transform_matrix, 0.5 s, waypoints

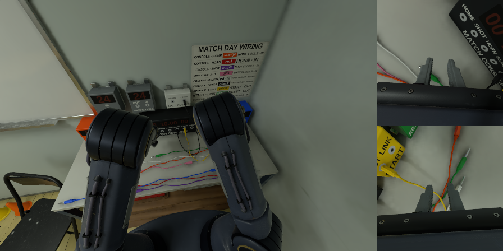R 514 -264 107, 25 -34 -90, -81 -58 -1, 26. L 535 127 106, 43 15 -89, 68 -70 21, 27. Base. Camera 52 -14 726, 68 -11 -72, -16 -99 0
right matrix: 0.523 -0.814 0.254 0.514 -0.738 -0.581 -0.342 -0.264 0.426 -0.009 -0.904 0.107; gripper: 0.026
left matrix: 0.594 0.677 0.434 0.535 0.693 -0.705 0.151 0.127 0.408 0.211 -0.888 0.106; gripper: 0.027
base: 0.000 0.000 0.000

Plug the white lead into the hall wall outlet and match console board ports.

right matrix: 0.170 -0.982 0.079 0.473 -0.889 -0.187 -0.418 -0.274 0.426 0.001 -0.905 0.087
left matrix: 0.296 0.926 0.235 0.493 0.858 -0.366 0.362 0.229 0.421 0.095 -0.902 0.105
